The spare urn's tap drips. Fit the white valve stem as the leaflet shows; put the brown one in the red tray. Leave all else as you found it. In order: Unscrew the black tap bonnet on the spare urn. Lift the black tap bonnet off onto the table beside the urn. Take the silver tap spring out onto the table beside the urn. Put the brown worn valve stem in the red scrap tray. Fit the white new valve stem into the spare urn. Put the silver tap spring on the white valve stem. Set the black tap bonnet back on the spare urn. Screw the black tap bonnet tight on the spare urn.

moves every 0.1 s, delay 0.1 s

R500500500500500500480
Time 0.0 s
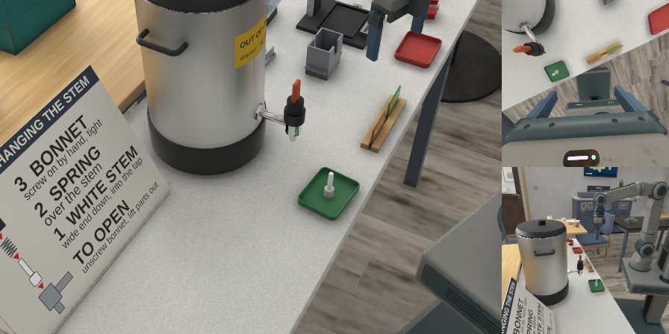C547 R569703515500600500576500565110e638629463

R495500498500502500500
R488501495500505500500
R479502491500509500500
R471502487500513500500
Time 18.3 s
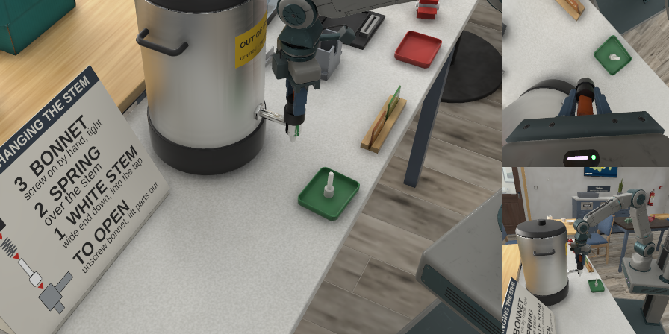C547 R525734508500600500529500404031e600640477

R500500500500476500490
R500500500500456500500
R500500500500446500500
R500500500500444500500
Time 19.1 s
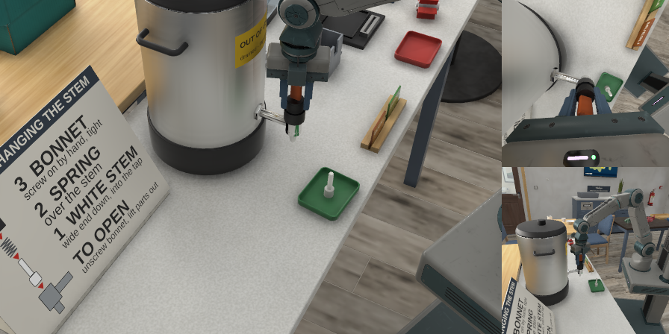C547 R525734508500600500598500521031e602640482

R500500500500444499500
R500500500500444499500
R500500500500444499500
R500501500500444499500
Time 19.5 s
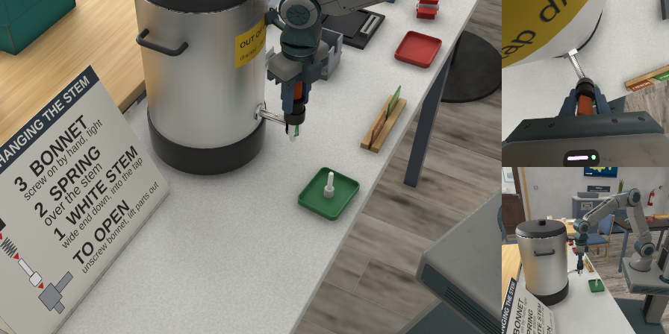C547 R525734508500600500550501587031e604640487

R500501500500445499500
R500501501500445499500
R500501501500444500500
R500501501500444500500
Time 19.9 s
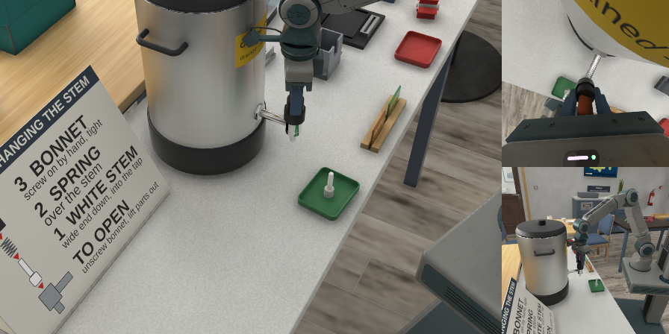C547 R525734508500600499480501598031e605641492

R500501500500444500500
R500501500500444500500e505504515
R500501500500445500500
R500501500500445500500
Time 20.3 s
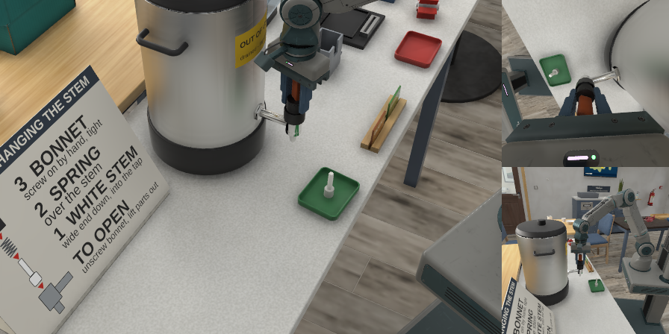C547 R525733508500600500414500551031e607643498

R500501500500444500500
R500501500500446500500
R500501501500455500500
R500501501500467499500
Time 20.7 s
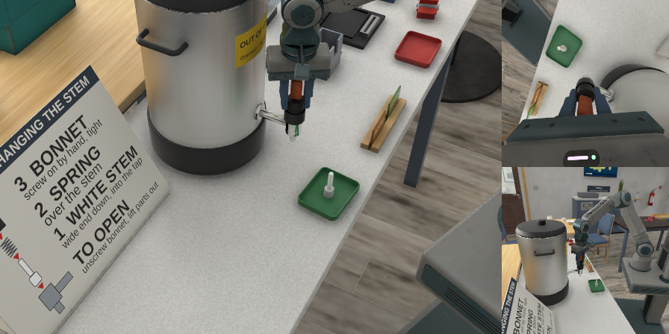C547 R525733508500600500403500476031e609645503

R500501500500479499500
R500502500500487500500
hold
R500502501500498499500
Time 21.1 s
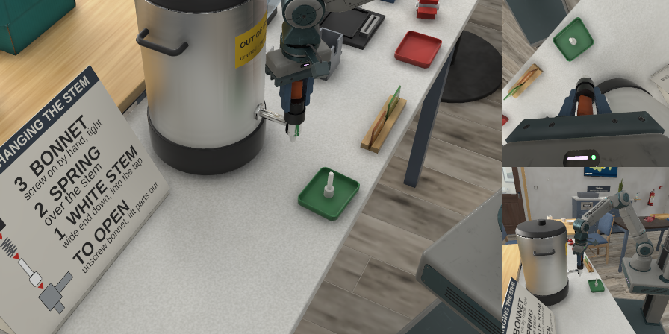C547 R525733508500600500411500455031e609646505

hold
hold
R500502500500501500515
hold
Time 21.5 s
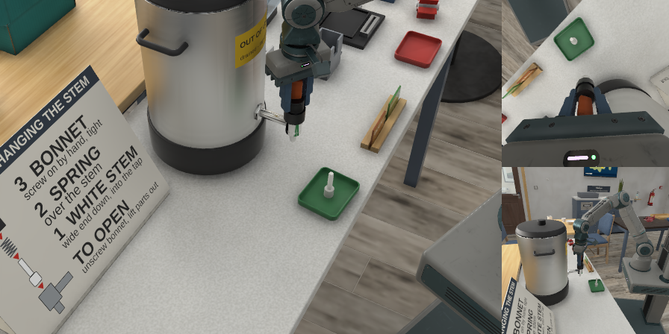C547 R525733508500600500411500454043e609646505

R500501500
hold
R500499500500504500500
R500500500500523500500
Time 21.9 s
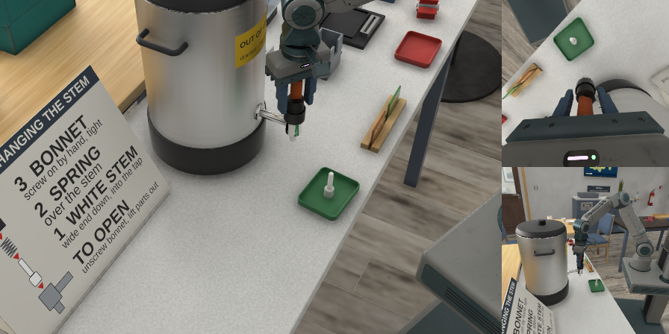C547 R525734508500600500408500461046e609646505

R500500500500544500500
R500499500500554500500
R500499500500555500500
R500499500500556500500
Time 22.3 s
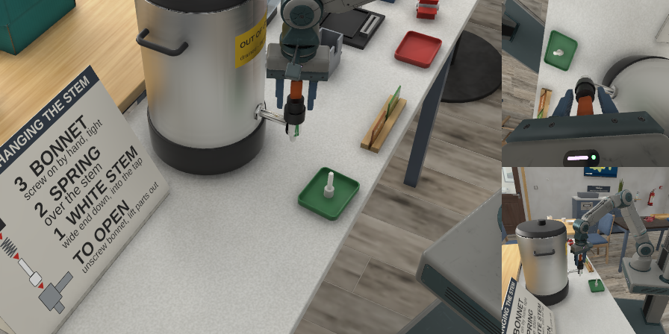C547 R525734508500600500404500528046e607643499

R500500500500556500500
R501500500500555500500
R501500500500555500500
R500499500501556500500e498498491
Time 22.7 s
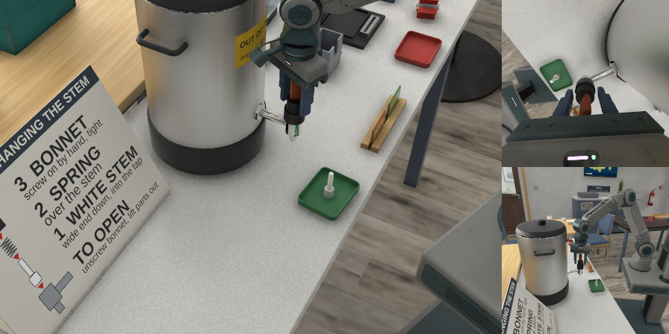C547 R525734508500600499456500590046e606642493

R500500500501556500500
R500500501500556500500
R500500500500555501500
R500500500500555501500
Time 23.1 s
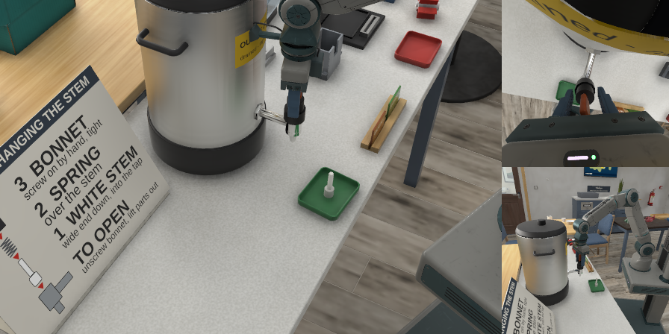C547 R525734508500600500538500593046e604641489

R501500500500556500500
R500499500500556500500
R500499499500555500500
R500500500500555500500
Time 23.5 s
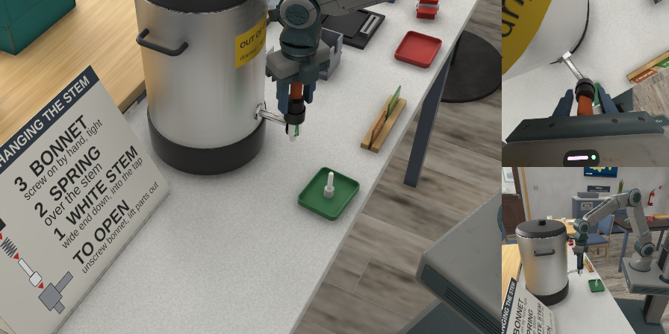C547 R525734508500600500594500534046e603640484

R500500500500556501500
R500500500500556501500
R501500500500555500500
R500500500500555500500
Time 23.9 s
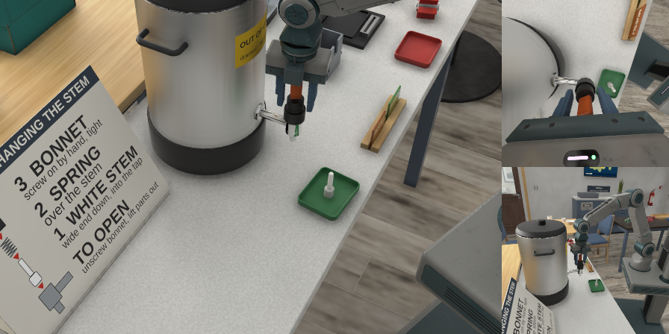C547 R525734508500600500588500453046e601640480

R500500500500554500500
R500499500500549500500
R500500500501540500500
R500500500501523500500
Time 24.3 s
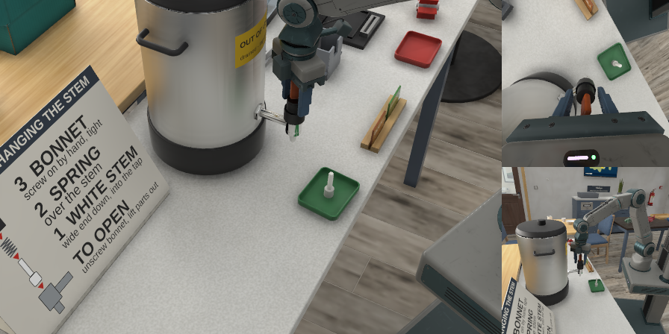C547 R525734508500600500531500405046e600640477

hold
hold
R500500500500500500460
R500500500500500500460
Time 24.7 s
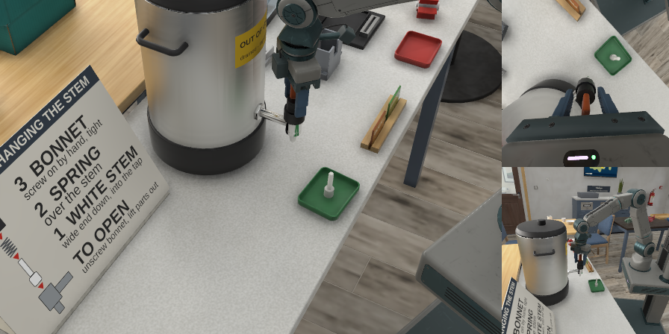C547 R525734508500600500529500404032e600640477

R500500500500500500468
hold
R500500500500496500500
R500500500500477500500
R500500500499456500500
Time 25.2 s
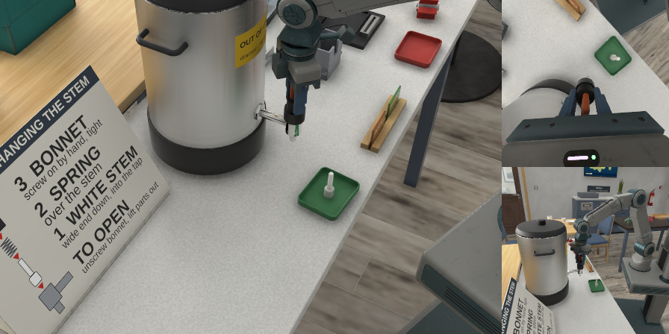C547 R525734508500600501535500406031e600640477

R500500500499446500500
R500500500500444500500
R500500500500444499500
R500500500500444499500
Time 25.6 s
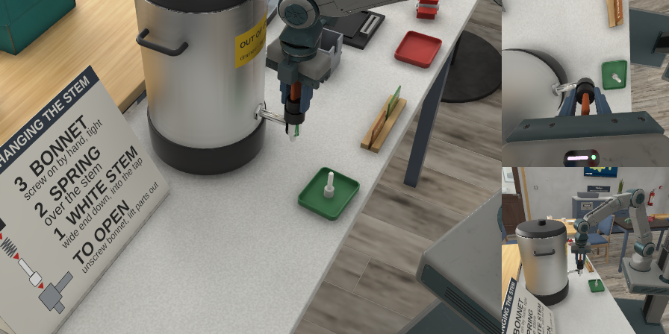C547 R525734508500600501591501459031e602640480

R500500500500445499500
R500500500500445499500e503501513
R500500500500444499500
R500500500500444499500
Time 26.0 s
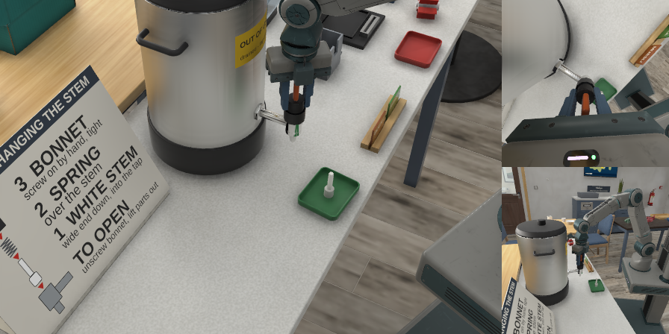C547 R525733508499600500592501540031e604640485

R500500500500444499500
R500501500500444499500
R500501500501444499500
R500501501501445499500
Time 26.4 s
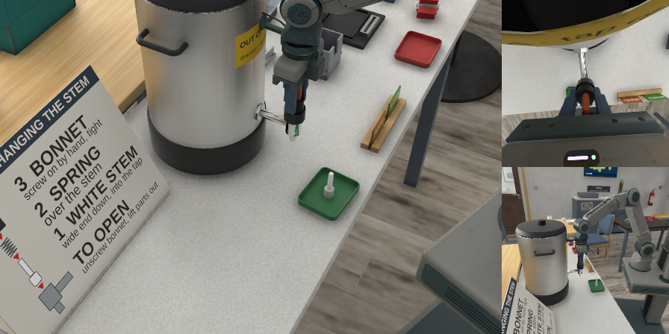C547 R525733508499600499521501598031e605641489

R500501501501445499500
R500501501501444499500
R500501501501444499500
R500501501501444499500
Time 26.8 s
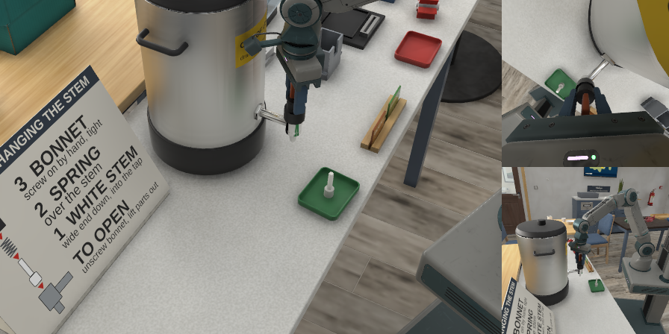C547 R525733508500600499450501587031e606642494

R500500501501444500500
R500500500501444500500e505506516
R500499500501445500500
R500498500500447500500
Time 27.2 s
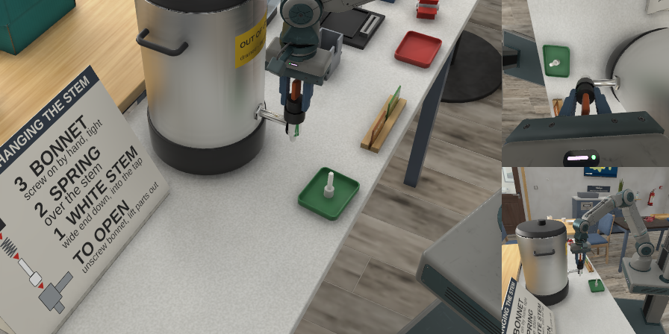C547 R525733508500600500402500521031e608644501

R500498500500455500500
R500499501500466500500
R501499500500478500500
R500498500500488500500
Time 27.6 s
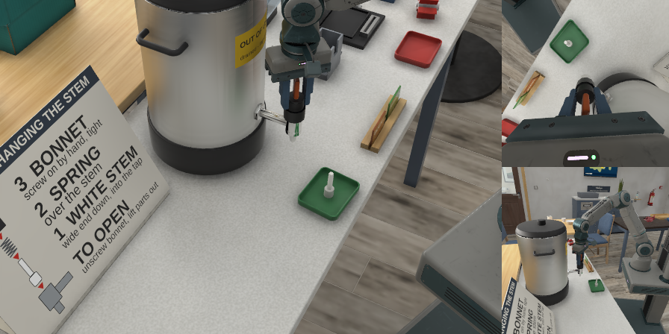C547 R525732508500600500408500462031e609646505

R500498500500495500500
hold
hold
R500500500500500500500
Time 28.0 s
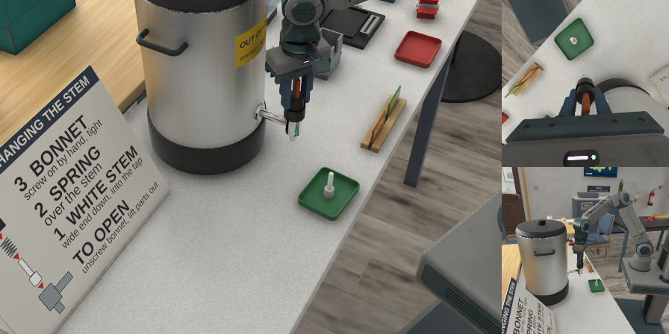C547 R525732508500600500411500455031e609646505

R500499500
R500495500500505500500
R501490500500511500500
R500486499500514500500
R500485499500515500500
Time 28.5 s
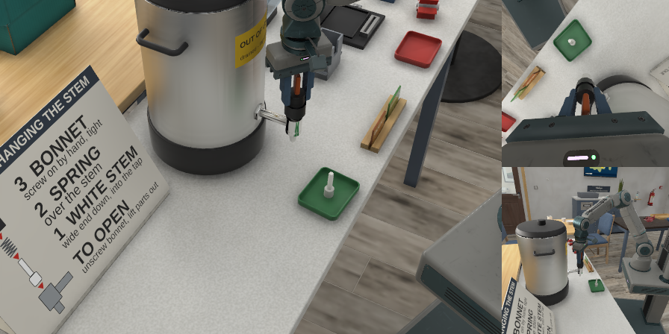C547 R525727508500600500405500470031e610645503

R500485500500516500500
R500485500500516500500
R500487500500514500500
R500489500500511500500
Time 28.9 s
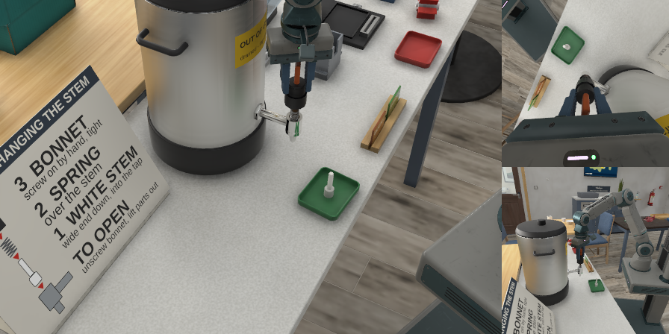C547 R525722508500600500401500490031e611643499

R500494500500506500500
R500498500
hold
hold
R506500505500504500500
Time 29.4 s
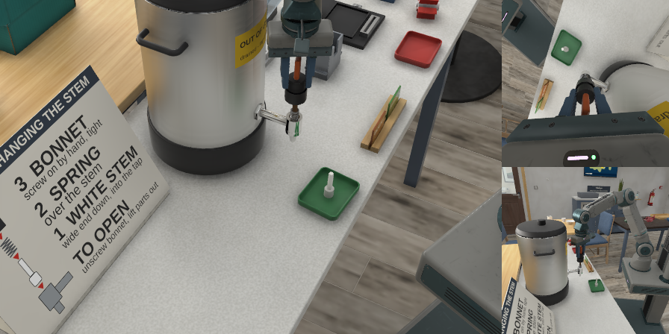C547 R525720508500600500400500495031e611642498

R512500510500508500500
R519499515500512500500
R522500519500516500500
R523502520500517500500
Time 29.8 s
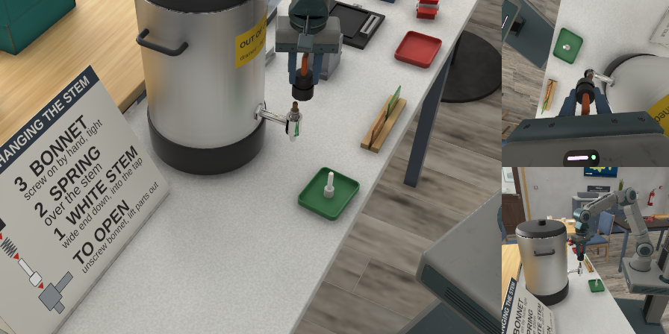C547 R531720513500600500400500509031e616640496

R523504519500517500500
R520507516500518500500
R517511514500518499500
R513516511500517499500
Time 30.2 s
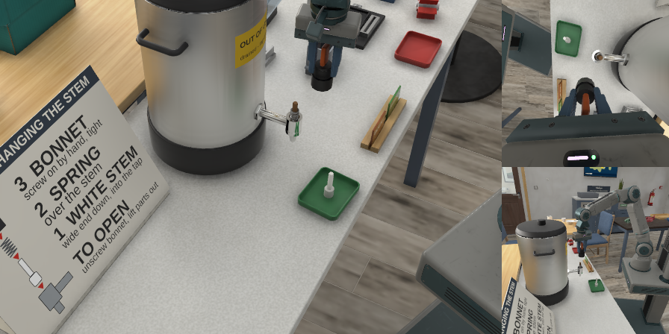C547 R540723521500600500406500535031e620638494

R510520509500518500500
R507524506500518500500
R504527504501517500500
R502530502501517500500
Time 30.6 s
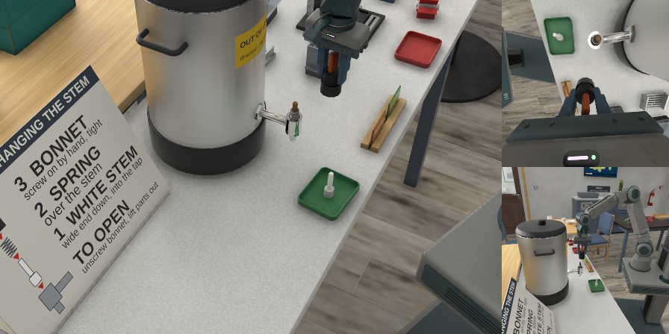C547 R544732524501600500419501559031e619639496

R501532500500518500500
R500533500500518501500
R500533500500517501500
R500532500500517500500
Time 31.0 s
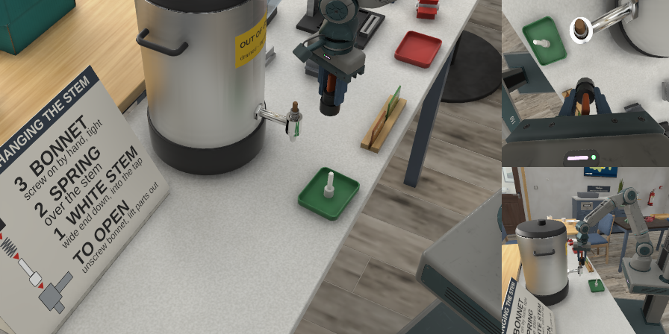C547 R544747524500600500438500578031e614642500

R500532500500518500500
R500532500501517500500
R500530500501516500500
R500524500500513500500
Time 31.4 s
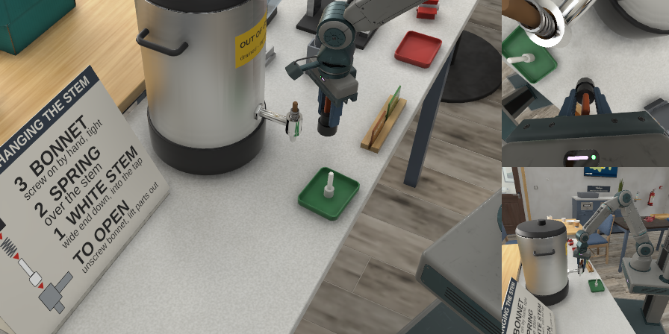C547 R544761524500600500460500592031e608646503

R500517500500509500500
R500512500500505500500
R500509500
R500506500
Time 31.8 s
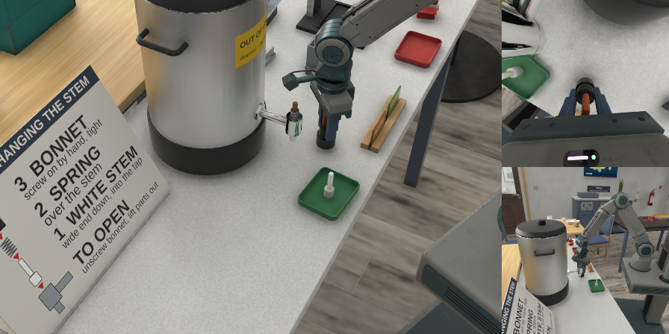C547 R544769524501600500471500596031e604648505

hold
R500501500
hold
R500501500500500501517
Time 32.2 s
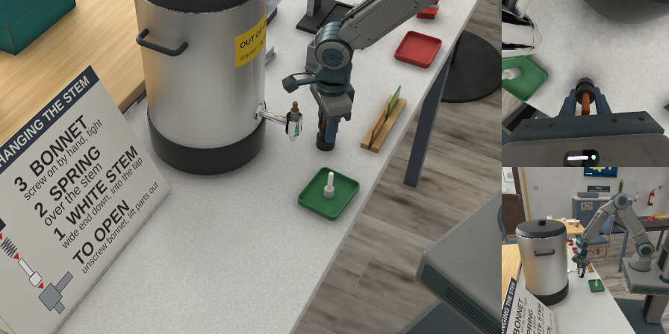C547 R544769524500600500471500596031e604648505

hold
hold
hold
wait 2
R500489500500503500500
